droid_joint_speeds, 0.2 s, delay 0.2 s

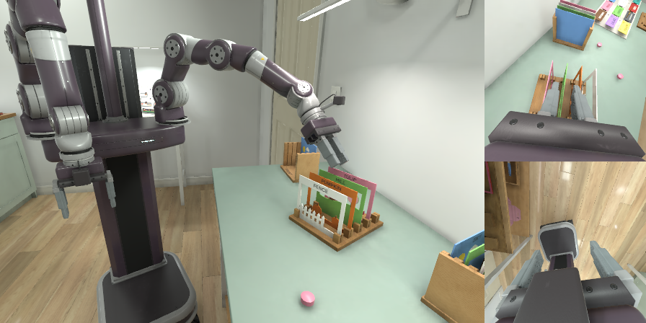R joints -14 24 20 127 0 9 14, 328 -119 879, 0 0 -100, 0 -100 0, 94. L joints 35 23 62 36 -128 -29 -73, 607 469 983, 71 3 -71, 4 -100 -1, 26. Torso joints 705. Base. Camera 1014 -74 1212, -80 48 -35, 51 86 0

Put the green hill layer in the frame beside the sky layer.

[0.00, 0.00, 0.00, 0.00, 0.00, 0.00, 0.00, 0.00, 0.00, 0.13, 0.10, -0.13, 0.16, 0.06, -0.18, 0.72, 0.000, 0.000, 0.000, 0.00]
